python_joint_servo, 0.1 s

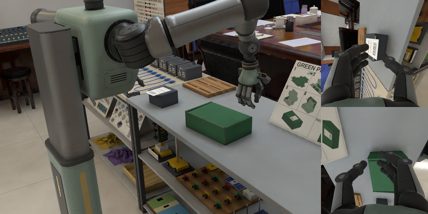R joints 110 29 -125 94 -61 10 -30, 589 -186 171, 10 1 -99, -99 -7 -10, 23, tips 0 -28 145, 23 18 147, 0 14 147, -23 22 147. L joints 63 101 -134 128 38 -6 67, 391 399 121, 86 -21 -47, -48 -3 -87, 29, tips 0 25 145, 23 -22 146, 0 -22 147, -23 -22 147. Torso joints 784. Base. Camera -418 -1166 738, 47 79 -38, 84 -53 -7
right.servo_j([1.913, 0.504, -2.178, 1.640, -1.058, 0.179, -0.522])
right.gripper.move(0.023)
right.move_thumb(0.000, -0.028, 0.145)
right.move_index(0.023, 0.018, 0.147)
right.move_middle(0.000, 0.014, 0.147)
right.move_ring(-0.023, 0.022, 0.147)
left.servo_j([1.100, 1.767, -2.331, 2.232, 0.665, -0.110, 1.173])
left.gripper.move(0.029)
left.move_thumb(0.000, 0.025, 0.145)
left.move_index(0.023, -0.022, 0.146)
left.move_middle(0.000, -0.022, 0.147)
left.move_ring(-0.023, -0.022, 0.147)
torso.move(0.784)
base.move(0.000, 0.000, 0.000)

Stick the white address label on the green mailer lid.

right.servo_j([1.914, 0.505, -2.178, 1.642, -1.059, 0.179, -0.521])
right.gripper.move(0.013)
right.move_thumb(0.000, -0.022, 0.145)
right.move_index(0.023, 0.013, 0.147)
right.move_middle(0.000, 0.009, 0.147)
right.move_ring(-0.023, 0.017, 0.147)
left.servo_j([1.001, 1.552, -2.392, 2.082, 0.970, -0.100, 1.176])
left.gripper.move(0.030)
left.move_thumb(0.000, 0.024, 0.144)
left.move_middle(0.000, -0.023, 0.146)
left.move_ring(-0.023, -0.022, 0.146)
